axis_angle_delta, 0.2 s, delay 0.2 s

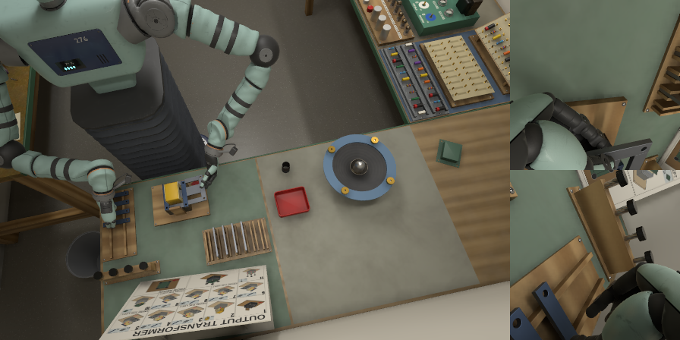R 423 -109 49, 3 -35 -94, 100 1 2, 12, tips 12 22 104, 13 56 105, 5 37 62. L 384 222 86, 80 -60 7, -4 6 100, 1, tips 12 -32 104, 17 -45 105, 4 -46 106. Base. Camera 776 393 1097, -38 1 -93, 20 98 -7

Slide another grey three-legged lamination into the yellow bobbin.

right position: 0.0 0.0 0.0; rotation: -0.07 -0.33 0.94 0.2; gripper: 1.2; thumb: 0.0 0.0 0.1; index: 0.0 0.0 0.0; middle: 0.0 0.0 0.0
left position: -0.1 -0.9 -0.5; rotation: -0.48 0.79 -0.39 3.0; gripper: 0.0; thumb: 0.3 -1.2 -0.4; index: 0.0 0.6 -0.2; middle: 0.0 0.6 -0.2
base: 0.0 0.0 0.0
